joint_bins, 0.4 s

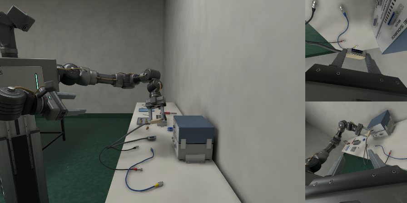R joints 68 17 -56 95 -48 19 -79, 498 111 352, -19 96 -19, 83 6 -55, 71. L joints 34 78 -20 91 -72 12 31, 511 534 204, 47 -42 -78, 85 45 27, 57. Torso joints 752. Camera 1137 -153 493, -68 71 -20, 72 69 1

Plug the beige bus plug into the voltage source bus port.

128 108 120 101 127 120 141 147 185 118 73 124 119 146 85 109 128
